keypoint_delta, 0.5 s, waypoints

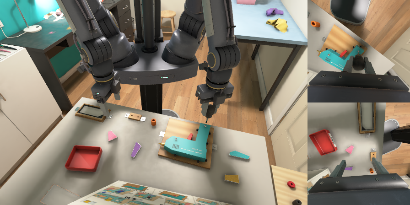R -170 467 470, 0 100 0, 30 0 95, 80. L 195 484 446, 2 100 1, 97 -2 24, 31. Base. Camera 616, -2 70 72, 100 2 0

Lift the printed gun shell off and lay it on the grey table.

R500500500501500500501500500 L501521500469500494529499508 B500500500
